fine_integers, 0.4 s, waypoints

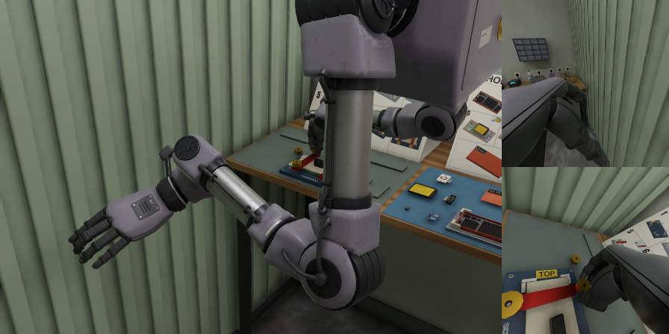R 451 -442 914, 0 2 -100, 74 -67 -1, 19, tips 14 30 124, 22 64 125, 5 63 124, -12 43 56, -28 40 51. L 413 364 1063, 59 18 -78, -6 -96 -26, 96, tips 15 12 123, 26 -105 124, 5 -106 125, -16 -106 122, -40 -102 103. Base. Camera -290 846 1630, 54 -70 -47, -79 -61 -1
45137,-44176,91352,-28504,-12720,-172,1939,1406,2957,12387,2202,6446,12507,500,6347,12434,-1181,4323,5565,-2775,4019,5101,41314,36433,106275,-27616,1966,-9002,9600,1502,1198,12309,2592,-10542,12444,500,-10619,12530,-1612,-10640,12166,-3973,-10203,10318,0,0,0

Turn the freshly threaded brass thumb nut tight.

45251,-44259,91322,-31357,1037,43,514,1701,4512,11885,2103,5449,12206,500,5808,12211,-1159,4267,5599,-2735,3951,5152,41368,36447,106288,-27618,1964,-9010,9600,1500,1195,12310,2592,-10540,12445,500,-10616,12531,-1612,-10641,12165,-3972,-10202,10318,20,3,0
